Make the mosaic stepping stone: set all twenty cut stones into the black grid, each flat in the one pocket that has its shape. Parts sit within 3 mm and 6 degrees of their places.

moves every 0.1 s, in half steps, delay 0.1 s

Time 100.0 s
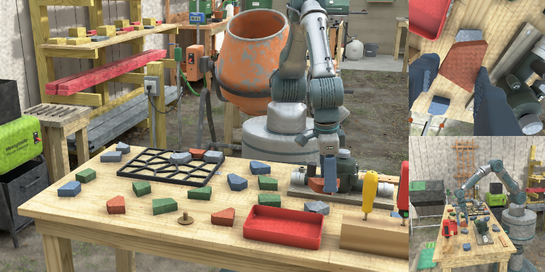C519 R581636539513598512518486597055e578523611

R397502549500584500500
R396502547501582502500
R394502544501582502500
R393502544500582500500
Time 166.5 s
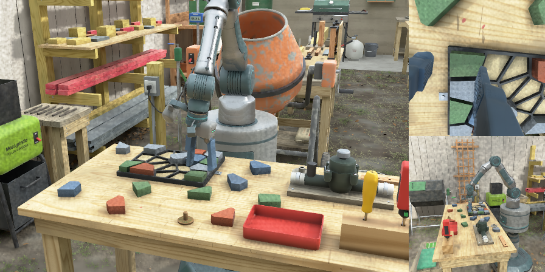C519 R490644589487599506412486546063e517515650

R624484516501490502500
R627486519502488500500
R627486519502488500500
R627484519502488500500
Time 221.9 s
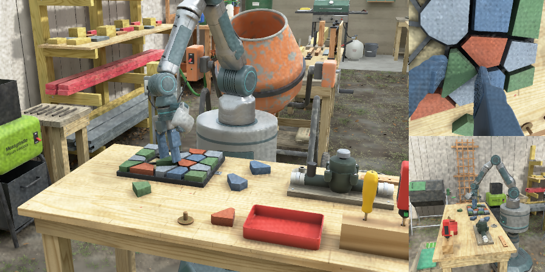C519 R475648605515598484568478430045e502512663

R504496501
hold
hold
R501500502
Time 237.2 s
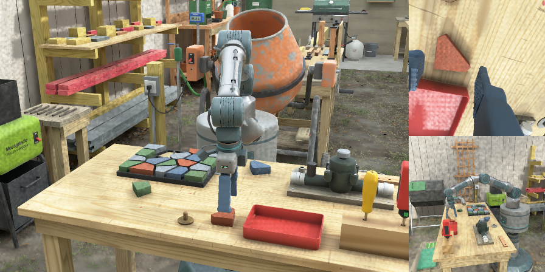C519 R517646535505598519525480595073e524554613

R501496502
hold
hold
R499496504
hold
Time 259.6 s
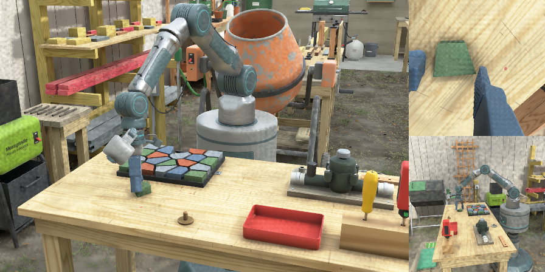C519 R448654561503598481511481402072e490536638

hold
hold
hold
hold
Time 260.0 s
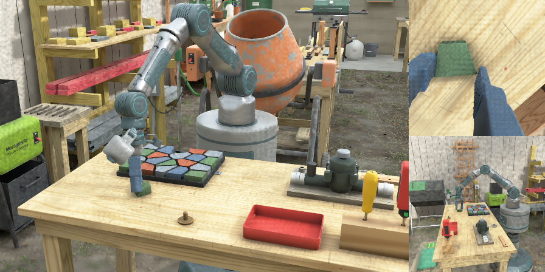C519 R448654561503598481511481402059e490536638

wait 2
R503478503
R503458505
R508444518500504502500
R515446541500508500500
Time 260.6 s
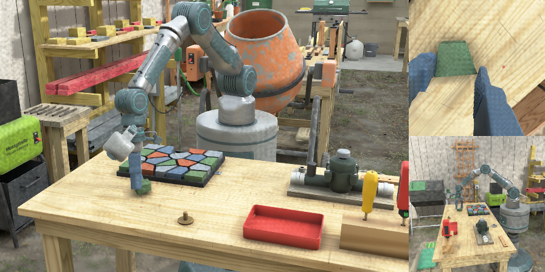C519 R448652561503598481511481402059e491534639

R525452576500512500500
R534462607500518500500
R539478625502520499500
R541492627502522499500
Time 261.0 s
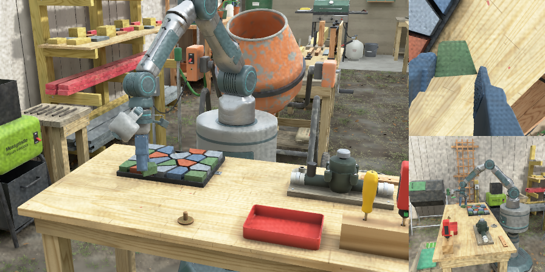C519 R453641575500598480502480402059e497521651

R539500627502522499500
R541498627504522499500
R543496628504522499500
R541498627502522499500
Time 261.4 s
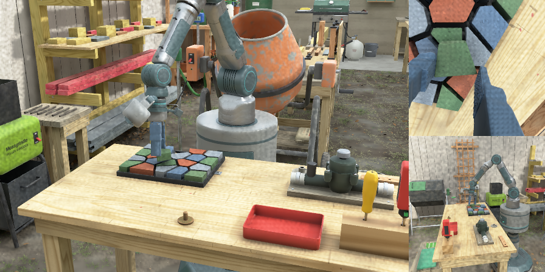C519 R461640602498598480486480403059e504509667

R540504623502520500500
R536510612502518500500
R526512580502514499500
R515512547502508499500
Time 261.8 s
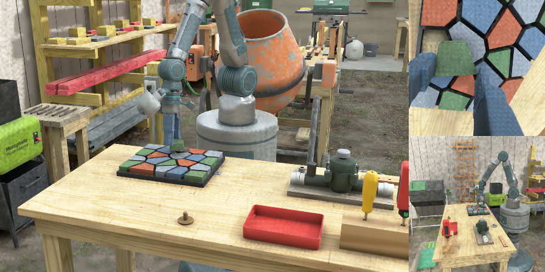C519 R468641624495598481473480406059e512503682

R507518520
R502524507
R501522502
R501516502
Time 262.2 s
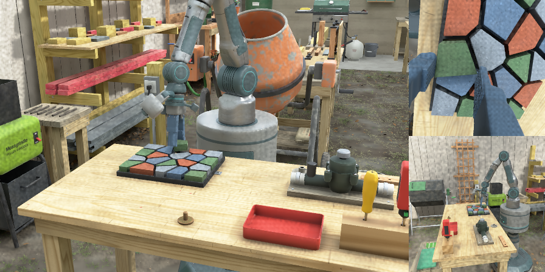C519 R471646633494598482468481407059e511503682

R501506502
hold
hold
hold
R501500502500502500500
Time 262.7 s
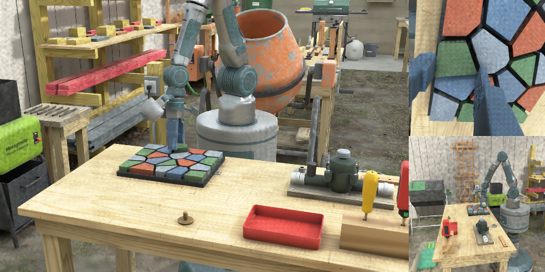C519 R471648633494598482468481407059e509504680

R501502502
R503504503502500499500
R503504503
R502504500500500500500
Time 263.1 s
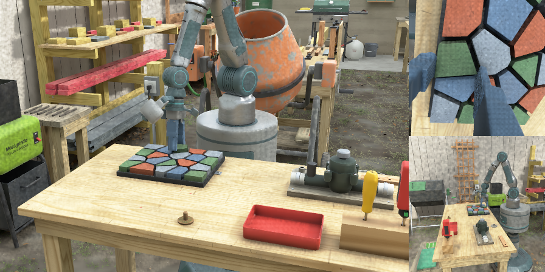C519 R471649633495598483468482407059e509504679

R501506502
R501508502
R501508502
hold
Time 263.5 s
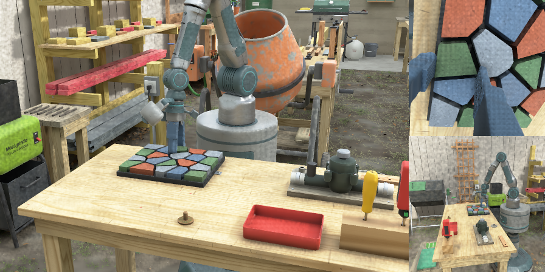C519 R471651634495598482468482407059e507505678

R502496500
hold
hold
hold
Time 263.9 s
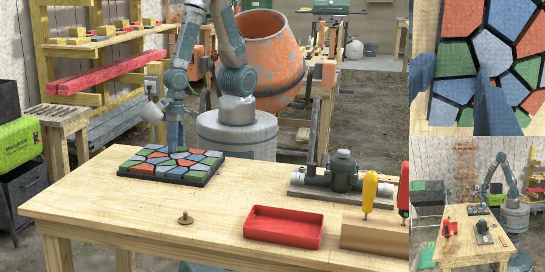C519 R471651633495598483468482407059e507505678

hold
hold
R501498502500500500510
R501498502500500500505
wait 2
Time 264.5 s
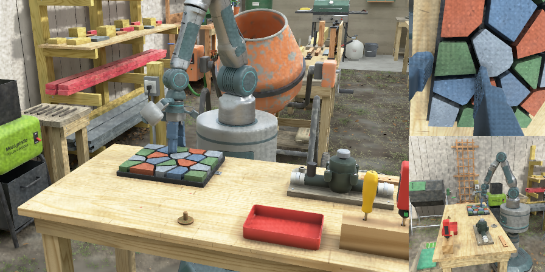C519 R471651633495598482468482407064e507505678

hold
hold
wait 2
R501484502
R501466502
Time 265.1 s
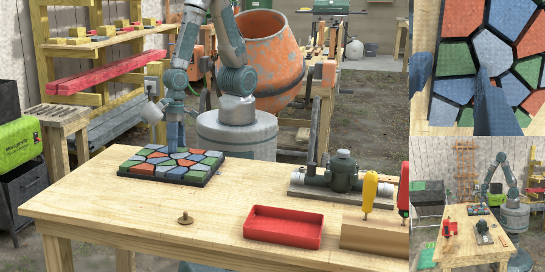C519 R471651633495598483467482407064e507505678

R503444503
R504428501500500500526
R502412500
R502404500
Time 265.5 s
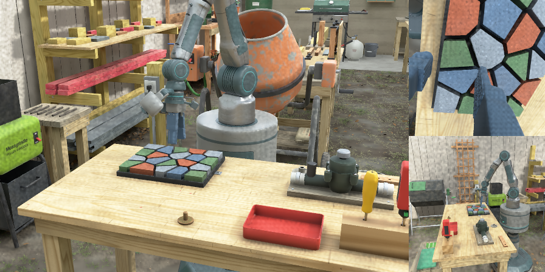C519 R471643634495598482467482407064e515501686

R501406502
R501414502
R502432500
R502450500
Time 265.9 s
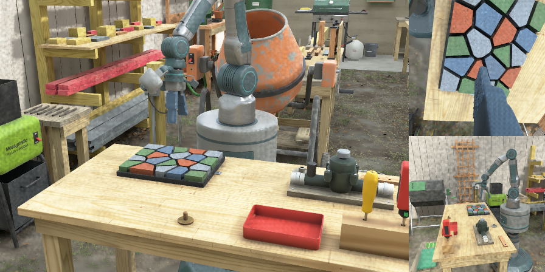C519 R471622634495598482467482407090e526498698

R500468500
R501480502
R501490502
hold
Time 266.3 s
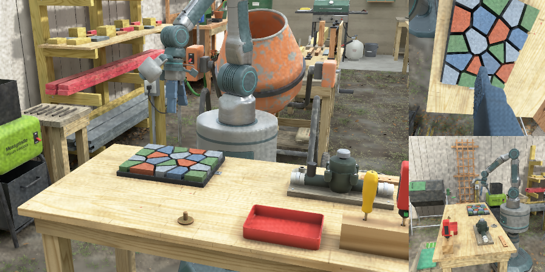C519 R471614633495598483467482407090e530498701

hold
hold
hold
hold
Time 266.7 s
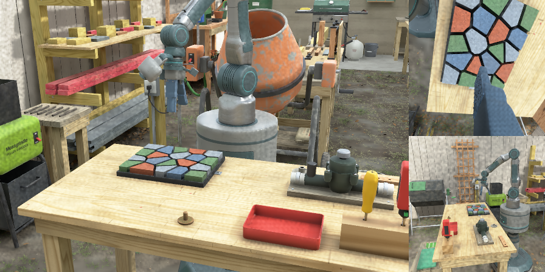C519 R471614633495598483467482407090e530498701

hold
hold
hold
hold
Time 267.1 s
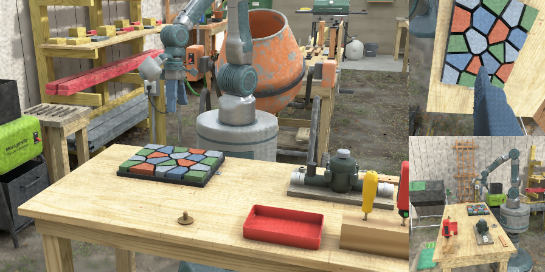C519 R471614633495598483467482407090e530498701

done
